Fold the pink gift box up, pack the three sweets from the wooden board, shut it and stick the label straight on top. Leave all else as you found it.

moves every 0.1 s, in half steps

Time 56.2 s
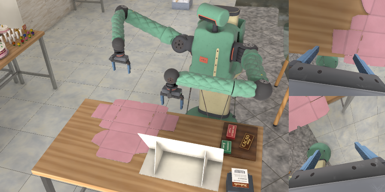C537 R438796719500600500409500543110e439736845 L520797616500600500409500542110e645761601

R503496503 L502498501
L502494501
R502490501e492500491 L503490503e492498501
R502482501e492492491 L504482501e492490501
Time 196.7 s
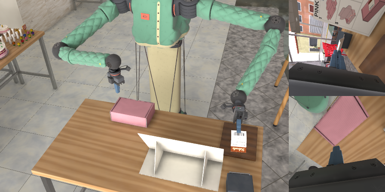C537 R439780635500600500565500424000e341743713 L601789548483534408506594533000e677703684

L402500587496504501500e491508484
L391500580496504501500e484508471
L389498572496504501500
L393500573498504501500
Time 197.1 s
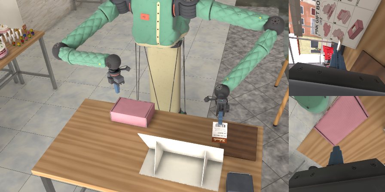C537 R439780634500600500565500424000e341744713 L579790565480532407506595531000e675705681

L391500573498504501500
L390498576496504501500e464526449
L386498577496504501500e457526440
L390498574496504501500e453532440
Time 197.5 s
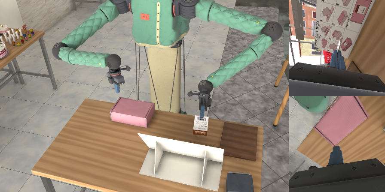C537 R439780634500600500565500424000e341744712 L556790580478530407506596529000e669709673

L390500574496504501500e446540438
L390500574496504501500e438540432
L393500573
L391500573498504501500
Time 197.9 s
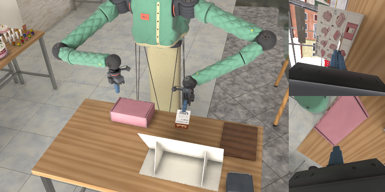C537 R439780634500600500565500424000e341744712 L533791595475528407507596527000e658718660

L390500576496504501500e419554434
L393498573496504501500e411554434
L391500573496504501500e404558437
L388500575496504501500e396562439
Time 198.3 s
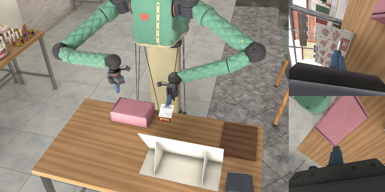C537 R439780634500600500565500424000e342744712 L513791609473526407506597525000e640729647

L390498574e390564446
L392500575498504501500e386566455
L392500575496504499500e381564459
L390500576496504501500e372564464
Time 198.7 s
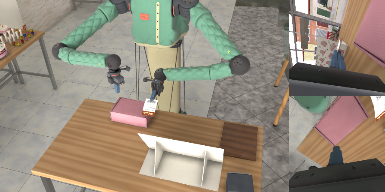C537 R439780634500600500565500424000e342744712 L487792626470523407507597522000e617743637

L388500575496504501500e369562471
L393504573e372560483
L401516570498504501500e378560494
L412530567e392560504
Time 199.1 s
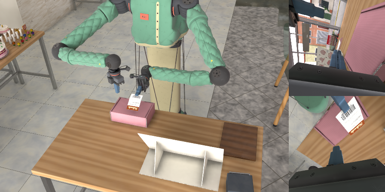C537 R438780634500600500565500424000e342744712 L464794642468522408507598520000e589757633

L442534546498502501500e425546510
L469530527
L489520512
hold
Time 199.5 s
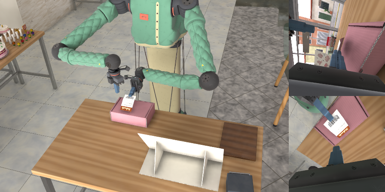C537 R438780635500600500565500424000e342744712 L455800648467521408507598520000e578765635

hold
hold
hold
hold
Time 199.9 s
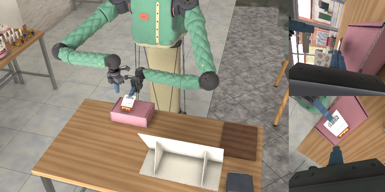C537 R438780635500600500565500424000e342744712 L455801648467521408507598520000e578765635

hold
L504500501
hold
hold
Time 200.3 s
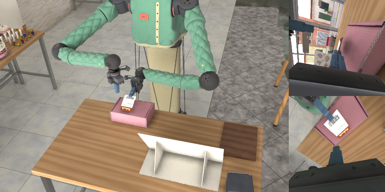C537 R438780635500600500565500424000e342744712 L455801648467521408507598520000e578765635

hold
L505508503500502500500
L508518504500504500500
L506524506
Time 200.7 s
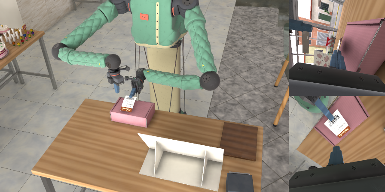C537 R438780635500600500565500424000e342744712 L456803648466521408507598520000e579765636

L504526507
L505526509e497506505
R503500501 L505522509
R515522499 L503518510
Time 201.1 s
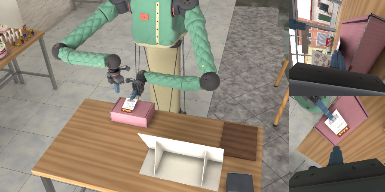C537 R438780634500600500565500424000e342744712 L457809650465521409507598519000e579767637

R527550498 L502516508
R542580493 L504510505
R550604492 L504506505
R542618495
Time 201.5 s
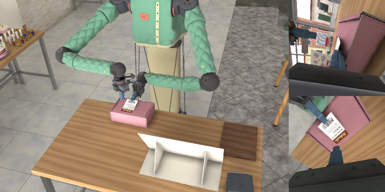C537 R446796633500600500565500424000e348752710 L457812651465521409507598520000e579769638

R529618499 L501496502500500500514
R513582500 L501492502
R504540501 L501488504
R501516502 L501490504
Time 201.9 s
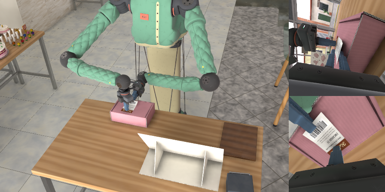C537 R449815632500600500565500424000e352760712 L457811651465521409507598520014e580769638

R501510502 L502494508
L509494520
R501508502 L518490530e506500500
R501498502 L547484522509504501500e547482497
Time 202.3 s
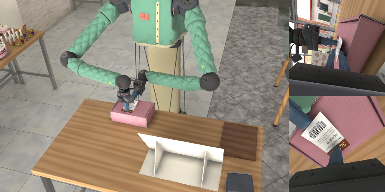C537 R449815632500600500565500424000e352760712 L459810655465521409507598520014e580769639

R502490506 L576478507520508504500e597458495
R508484518 L596474485527510506500e639432499
R514484536 L604472470530510507500e657410503
R517498545 L603470456533512506500e662388512
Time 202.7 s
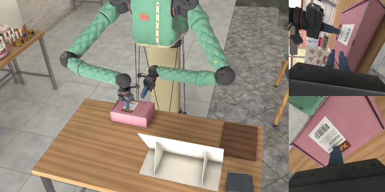C537 R451813636500600500565500424000e351760713 L477805652459535416506593536014e606757639

R514514544 L596470452537512503540e662374519
R509516527 L589466445539512502540e654366532
R501512510 L586468442538512500540e641366544
R499510504 L584468443537512496540e622372552
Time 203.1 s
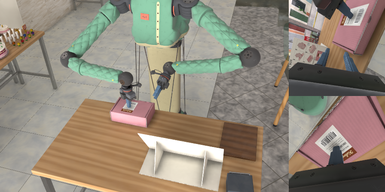C537 R453815641500600500565500424000e351762715 L494800642452553430507582557046e638730646

R499508504 L583466445536510494540e607380557
R499498504 L560472459528506495535
R500488506 L539480472520504496500
R504482518 L517490488
